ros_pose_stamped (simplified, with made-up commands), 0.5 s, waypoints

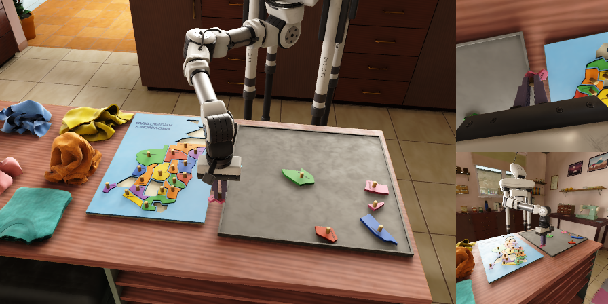R 857 48 855, 0 0 -100, 35 -94 0, 9. Base. Camera 1534 376 1631, -70 -32 -64, -41 91 1
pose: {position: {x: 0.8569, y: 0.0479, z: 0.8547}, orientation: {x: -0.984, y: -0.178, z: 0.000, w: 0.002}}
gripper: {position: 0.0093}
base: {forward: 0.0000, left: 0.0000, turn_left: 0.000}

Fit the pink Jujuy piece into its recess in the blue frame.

pose: {position: {x: 0.9104, y: -0.0721, z: 0.8469}, orientation: {x: -0.985, y: 0.174, z: -0.005, w: -0.003}}
gripper: {position: 0.0002}
base: {forward: 0.0001, left: -0.0002, turn_left: 0.000}
